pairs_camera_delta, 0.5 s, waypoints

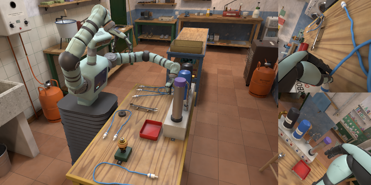R -93 -232 1029, 2 86 51, 95 14 -27, 81, tips 13 -10 103, 18 89 104, 3 90 105. L 237 6 1482, 19 92 35, 68 -38 62, 0, tips 12 -32 105, 21 -46 107, 6 -44 106. Base. Camera 1662, -2 -86 -50

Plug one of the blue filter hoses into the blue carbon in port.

R: position x=+0 y=+1 z=-1 | L: position x=-7 y=-23 z=-12 rotation rx=-0.1 ry=+0.2 rz=-0.1 grip=+24 thumb thumb_x=+0 thumb_y=+12 thumb_z=-2 index index_x=-1 index_y=-11 index_z=-1 middle middle_x=+0 middle_y=-13 middle_z=-1 | base forward=+0 left=+0 turn_left=+0.0
